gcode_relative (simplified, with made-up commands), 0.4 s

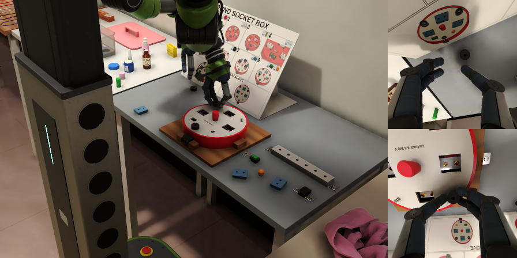R 412 57 73, 1 1 -100, -1 100 1, 16, tips 0 -17 145, 12 16 146, -12 16 146. L 486 296 67, 4 6 -100, -48 -87 -7, 32, tips 0 25 145, 12 -24 147, -12 -24 146. Base. Camera -493 -922 836, 53 65 -55, 77 -63 1

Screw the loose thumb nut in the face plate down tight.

T1 G91 G1 X-0.7 Y-0.2 Z0.2 A0.4 B-0.3 C-45.8 S0.7
T1 M100 (thumb) 0.0 1.3 -0.5
T1 M100 (index) 0.0 -1.0 -0.5
T1 M100 (middle) 0.0 -0.9 -0.3
T2 G91 G1 X0.0 Y0.0 Z0.0 A0.0 B0.0 C0.0 S32.1
